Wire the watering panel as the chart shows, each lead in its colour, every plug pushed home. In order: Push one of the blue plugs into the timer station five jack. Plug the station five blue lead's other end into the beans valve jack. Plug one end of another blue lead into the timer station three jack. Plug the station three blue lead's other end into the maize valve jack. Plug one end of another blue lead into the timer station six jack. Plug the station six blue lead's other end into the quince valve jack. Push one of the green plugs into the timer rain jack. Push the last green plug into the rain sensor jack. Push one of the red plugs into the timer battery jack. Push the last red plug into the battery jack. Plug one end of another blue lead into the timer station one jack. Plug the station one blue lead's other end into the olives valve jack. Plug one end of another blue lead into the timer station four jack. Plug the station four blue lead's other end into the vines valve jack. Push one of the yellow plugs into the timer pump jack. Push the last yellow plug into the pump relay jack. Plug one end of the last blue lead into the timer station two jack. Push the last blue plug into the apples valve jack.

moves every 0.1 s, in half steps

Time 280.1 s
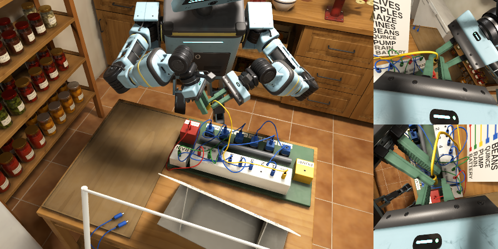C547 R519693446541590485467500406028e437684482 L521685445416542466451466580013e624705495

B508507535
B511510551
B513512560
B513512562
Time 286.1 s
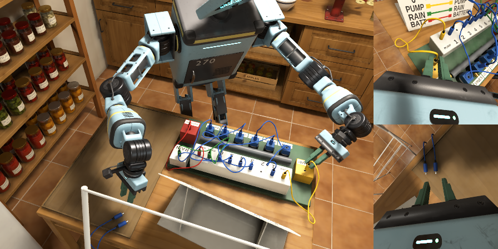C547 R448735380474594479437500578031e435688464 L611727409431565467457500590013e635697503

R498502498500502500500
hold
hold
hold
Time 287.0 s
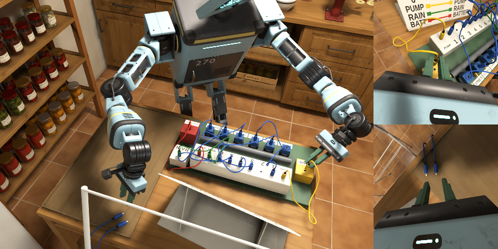C547 R447736380473594479439500579031e436688464 L611727409431565467457500590013e636697503

R478552485500516500500 L506516513
R474566481498518500500 L506518513
R480566485500514500500 L505516509
R489552491500510500500 L501516504
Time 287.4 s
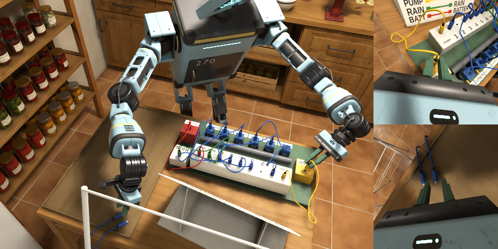C547 R442749376471594483448500586028e443692461 L612731412431565467457500590013e638701506

R497534496 L500516502
R498524500498500502472 L500518500
L500518500
R500504498500500500500 L500516500
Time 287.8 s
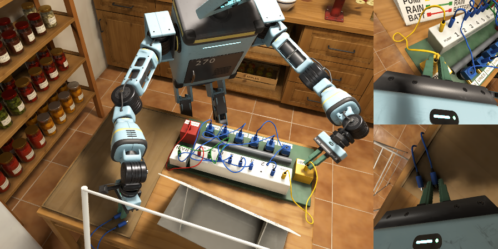C547 R441754376470594482450500586013e445694461 L612733412431564466457501590013e638702506

hold
hold
hold
hold
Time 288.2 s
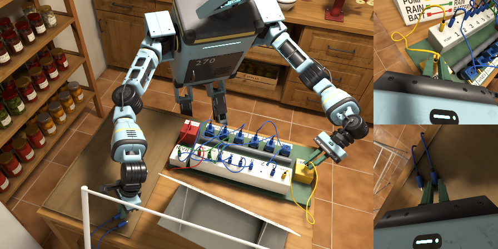C547 R441754376470594483450500587013e445694461 L612733412431564466457501590013e638702506

hold
R500490498 L500516500
R500474498 L500518500
R500454498 L500522500
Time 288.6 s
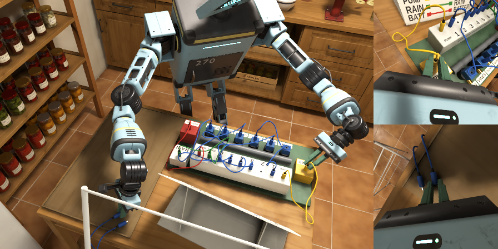C547 R441751376471594483450500587013e444693461 L612733412431564466457501590013e638702506

R502446498 L500524500
R502458498 L500524500
R500478498 L500518500
R500492500
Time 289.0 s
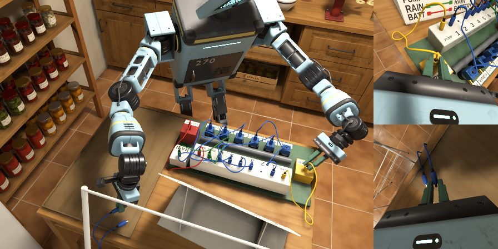C547 R441743376471594483450500587013e443690461 L612734412430563466457501590013e638702506

R500498498
hold
hold
hold
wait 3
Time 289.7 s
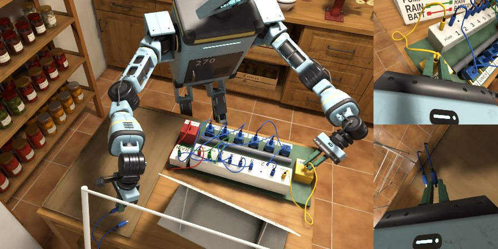C547 R441742376471594483450500587013e443689461 L612734412431563466457501590013e638702506

R502502496
hold
hold
hold
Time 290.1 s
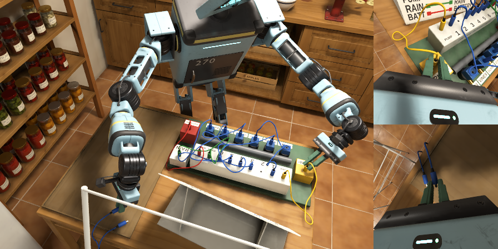C547 R442743376471594483450500587013e443689461 L612734412430563466457501590013e638702506

R500500498513458508500 L500510500
R500500498526414517500 L500506500502500498510
R500500500532398520500 L500504502
R500500500532398518500 L500502502
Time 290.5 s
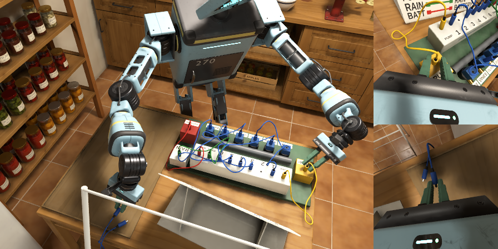C547 R442743376470594483411480541013e443689461 L612735412431564467457500590023e638703506

R500500500532398518500 L508488503
R502498502528404518500 L517476508
R509490509517434508500 L526458515
R518476516504470497500 L526440519
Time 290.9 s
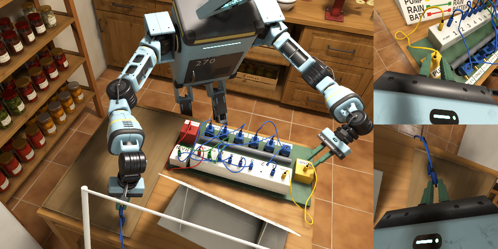C547 R442742376472594482406469485013e441687461 L616730414431564467457500590023e641701508

R534456531496482485500 L506420519
R547440544493480477500 L482410518500500500511
R554432551493476475500 L463406518
R558430552493474473500 L452408516502500500500
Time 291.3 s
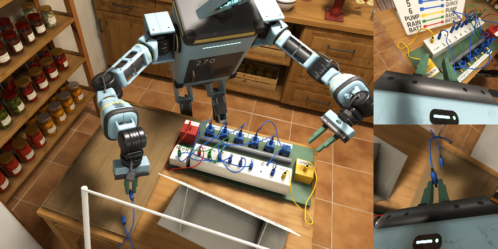C547 R453728386491596474406483469013e427685468 L611708418431564467457500590034e646696510

R560432552491474473500 L442422515503500504500
R558436554489476474500 L429438517507500511500
R558442554489476474500 L412460523510498517500
R560446552489474474500 L398476527513496524500
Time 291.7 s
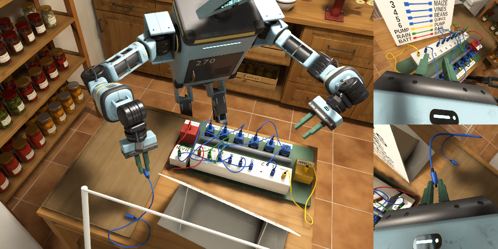C547 R466715397514593466412497453013e416683476 L594696422426559469456491589034e645694509

R560448552487474474500 L392488528515496526500
R560448552485476474500 L392490528515498528500
R558452554485476476500 L392490528515498528500
R558456554483476476500 L392490528517496526500
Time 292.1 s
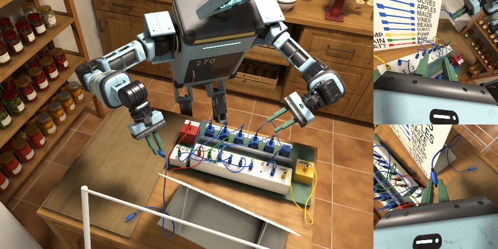C547 R478704409537584461422505437013e409682483 L571694428416546473457472586034e642702509

R558460552483476476500e472492533 L394488529517496526500e467540492
R558464554483476476500 L392488528515496526500
R558466554481478475500 L394490527515496526500
R556470553481478475500 L394488527515496526500
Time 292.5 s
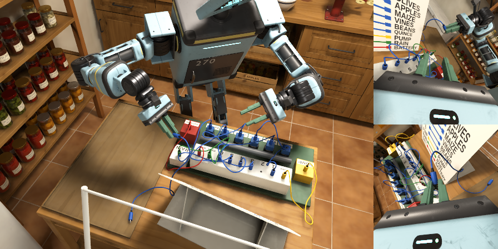C547 R491696421557570458435508424013e404681490 L547691434409532475462454580034e634709506

R556476553479480477500 L396490527515496526500
R556480553479480477500 L398490525513496526500
R556482553479480477500 L421492520511498522500
R556484552479482477500 L446494515508498515500
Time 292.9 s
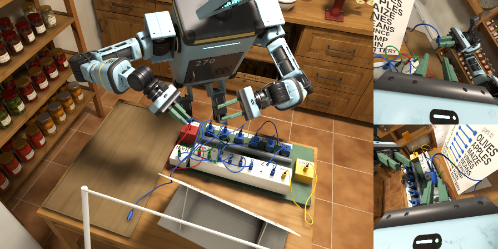C547 R503692432574553458448505415013e400681496 L528689440405518475469441575034e625716505

R556492537482486482500 L473498507
R552502521486488486500
R540508505
R525508495
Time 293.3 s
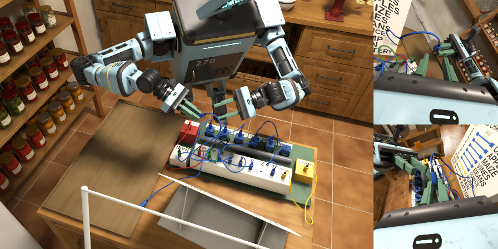C547 R512692436581543459454501411013e401683494 L526689440405517475470440574034e623717504

R511504493
R504502499
hold
hold
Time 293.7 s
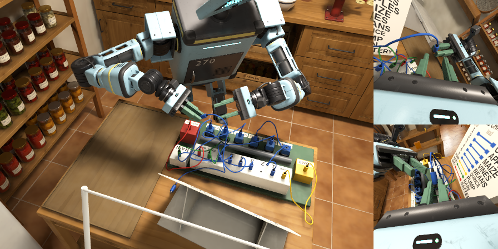C547 R513693435581543459454501411013e402684493 L526689440405517475470440574034e623717504

L500500500
hold
R498500500
hold
